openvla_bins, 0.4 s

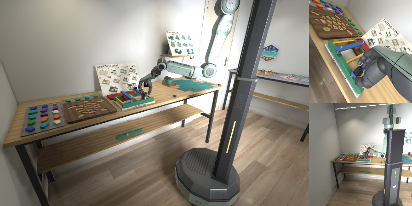R -73 -89 1178, -4 91 41, -87 -23 44, 46, tips 17 24 149, 31 89 150, 8 89 150, -13 48 77. Base. Camera 488, 1 -92 -39

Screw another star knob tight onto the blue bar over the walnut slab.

147 101 130 128 108 120 101 129 128 128 128 127 128 128 128 128 128 128 129 128 128 128
